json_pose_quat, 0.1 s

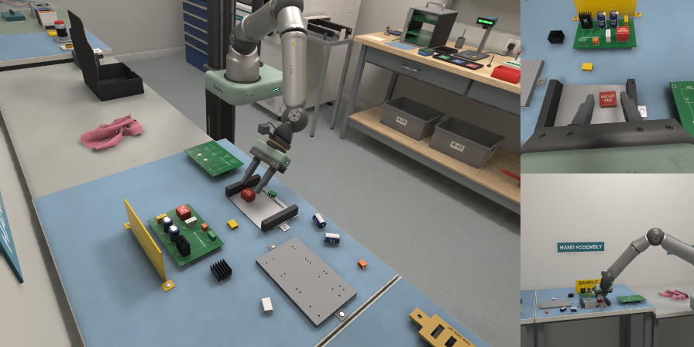R 607 -382 908, 7 -70 -71, -100 -8 -1, 45. Base. Camera 1166 -855 1485, -60 54 -59, 63 78 7
{"arm": {"position": [0.607, -0.382, 0.908], "rotation": [0.253, 0.681, -0.628, 0.281], "gripper": 0.045}, "base": [0.000, 0.000, 0.000]}

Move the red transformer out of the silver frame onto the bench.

{"arm": {"position": [0.608, -0.389, 0.898]}}
